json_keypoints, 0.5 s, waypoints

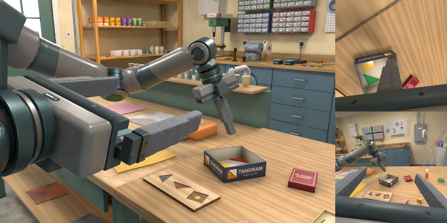R 555 2 303, 33 94 -7, 91 -34 -24, 128. L 656 533 101, 35 7 -93, 77 54 33, 0. Camera 669 -368 390, -22 94 -25, 97 23 -1
{"right": {"points": [514.8, -110.8, 311.8, 487.3, 27.2, 320.6, 622.0, -23.2, 285.5]}, "left": {"points": [613.7, 524.2, 213.0, 663.9, 538.1, 104.5, 648.4, 527.3, 97.8]}}

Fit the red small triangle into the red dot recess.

{"right": {"points": [515.3, -111.0, 311.3, 487.6, 26.9, 320.2, 622.4, -23.1, 285.3]}, "left": {"points": [684.5, 534.7, 200.1, 692.2, 533.9, 79.9, 674.9, 523.4, 80.6]}}
